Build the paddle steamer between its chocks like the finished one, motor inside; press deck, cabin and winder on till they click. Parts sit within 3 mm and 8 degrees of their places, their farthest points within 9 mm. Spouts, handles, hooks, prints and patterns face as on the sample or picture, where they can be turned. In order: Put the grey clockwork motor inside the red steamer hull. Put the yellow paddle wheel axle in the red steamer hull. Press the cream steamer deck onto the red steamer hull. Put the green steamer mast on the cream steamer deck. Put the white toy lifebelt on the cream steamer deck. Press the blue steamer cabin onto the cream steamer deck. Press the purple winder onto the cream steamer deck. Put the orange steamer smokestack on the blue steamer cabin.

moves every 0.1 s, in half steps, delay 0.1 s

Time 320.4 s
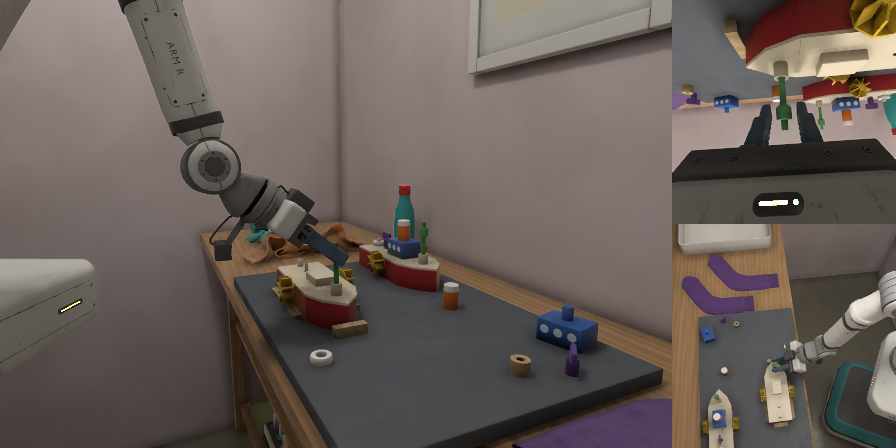C510 R498542413572562530462500592030e424419386

R478460488500502500500
R467450475500504500507
R462468450499510502500
R465500424499516504514
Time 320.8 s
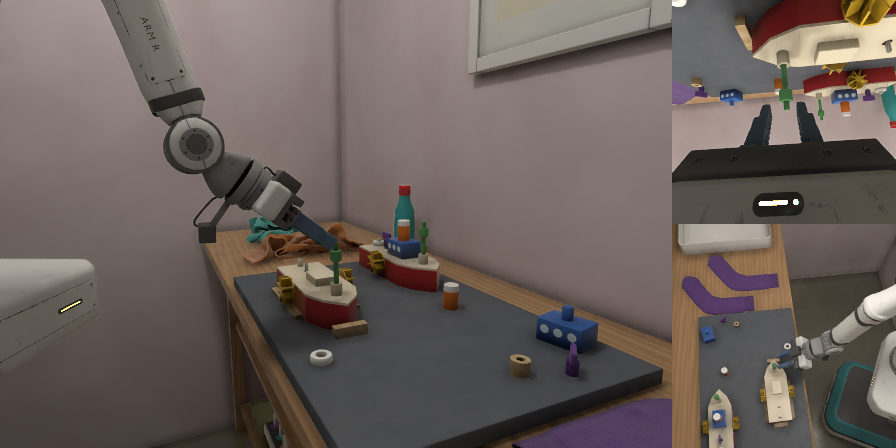C510 R493534409573562529463500593032e416414384

R475536415498518506500
R485560417497520505500
R494574424497520505500
R500578430499518504500
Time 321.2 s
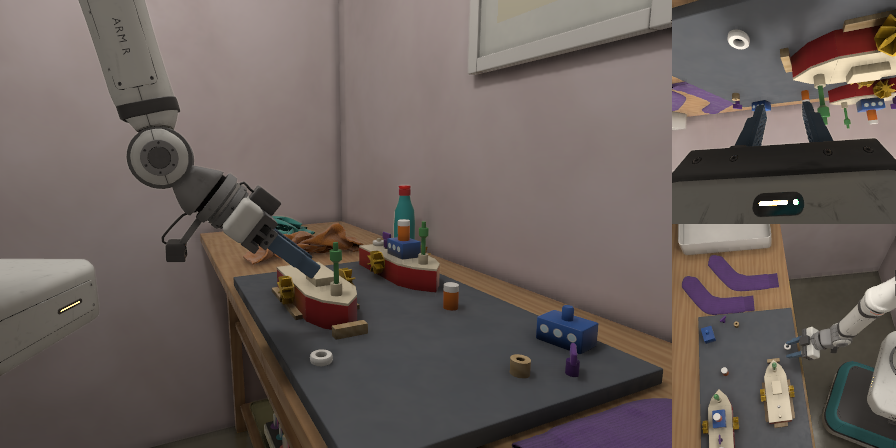C510 R489542392574565518476500597044e417414378

R504572441499514504500
R504562455499512504500
R505544474499508502500
R506530487
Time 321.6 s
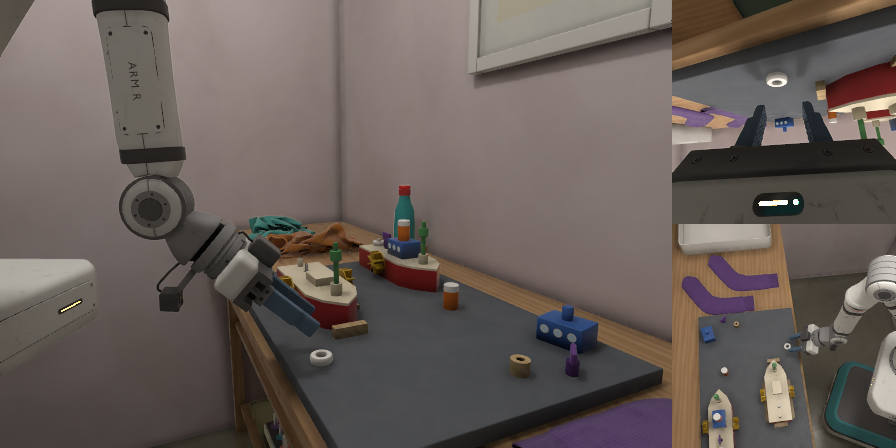C510 R490556381573567511485500599044e433424374

R503514495500502500500
hold
hold
hold
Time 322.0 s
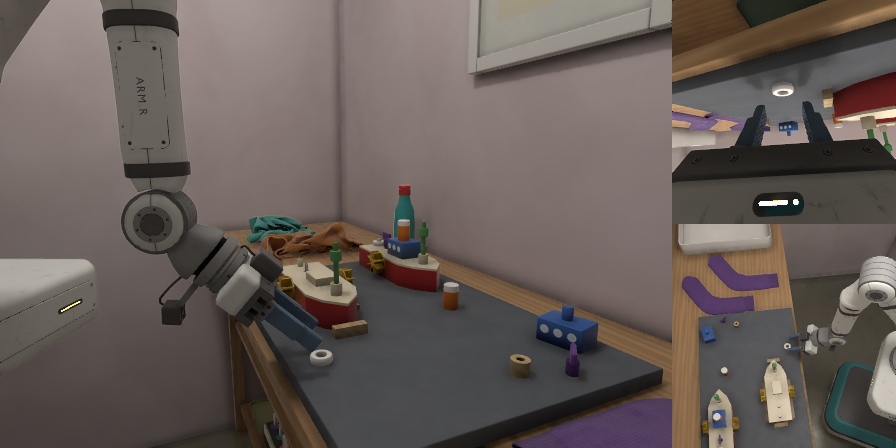C510 R490559380573567510486500599044e437427374

hold
R504508499
R508518500
R514526502
R516528502
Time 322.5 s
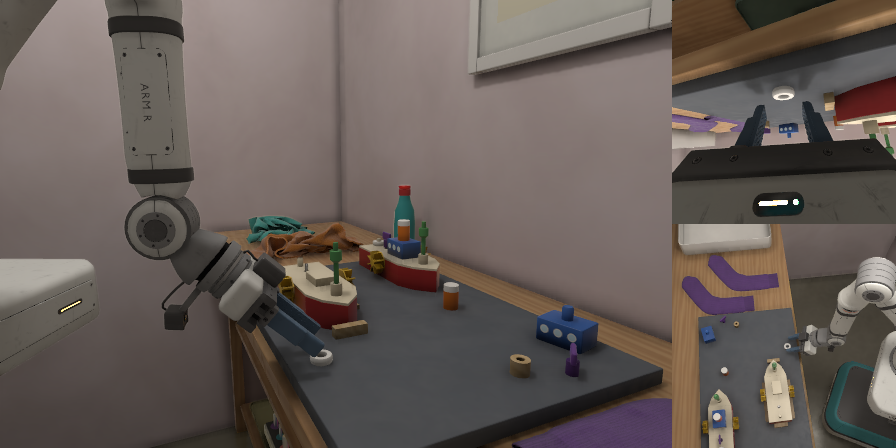C510 R491561380573567510486500599044e439429374

R512522501
R508516502
hold
R500502500
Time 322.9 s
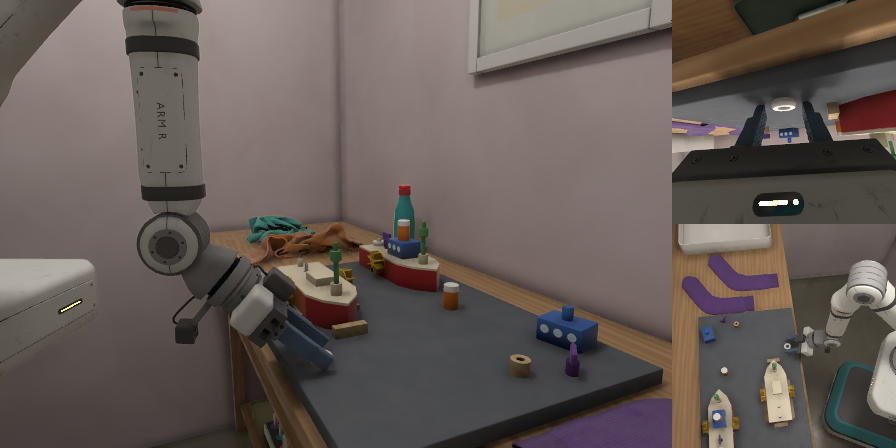C510 R494565381573567510487500599044e443433374

hold
R498500499499500502460
R500500500499500502460
R500500500500500500460
R500500500500500500461
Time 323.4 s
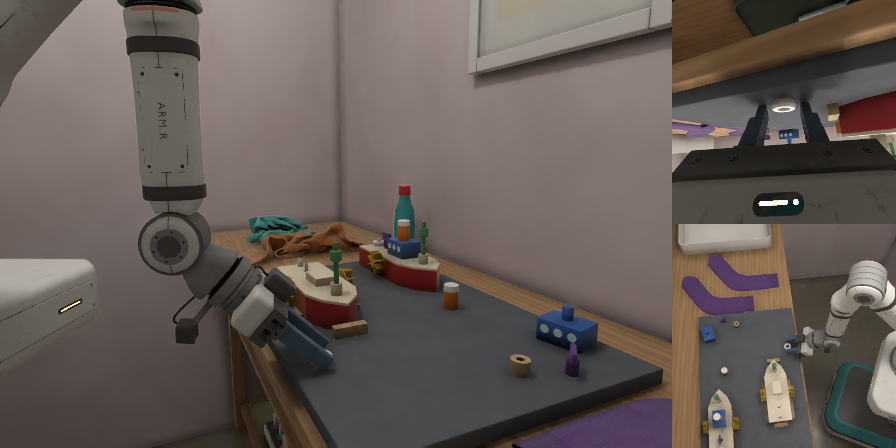C510 R494565381573568510486500599035e443433374

hold
hold
R500492500
R499480502
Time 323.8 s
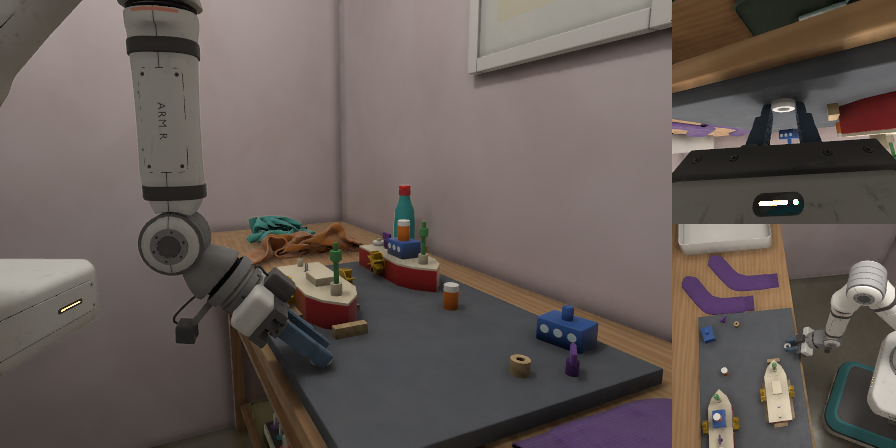C510 R494565381573568510486500599028e443433374

R498462516501494498500
R493446540501484498500
R491442564500474500500
R490446584500466500500
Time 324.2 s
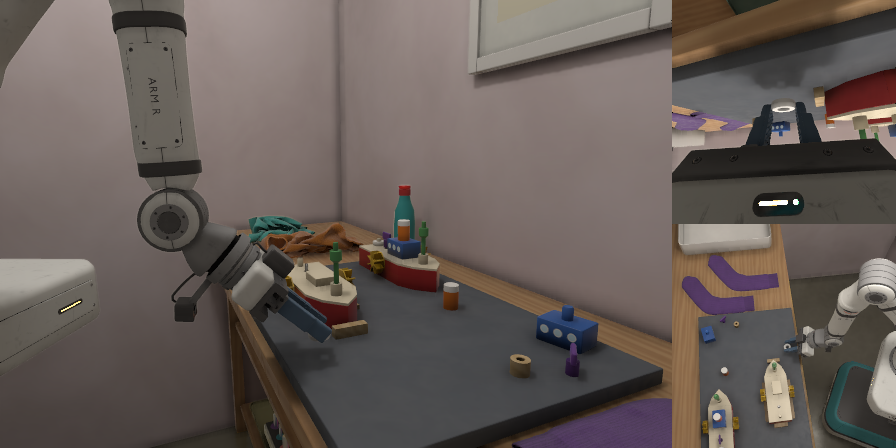C510 R493557386572567515479500598028e437427375

R487458596500462500500
R485468600500460500500
R484476599500460500500
R484482599502460501500
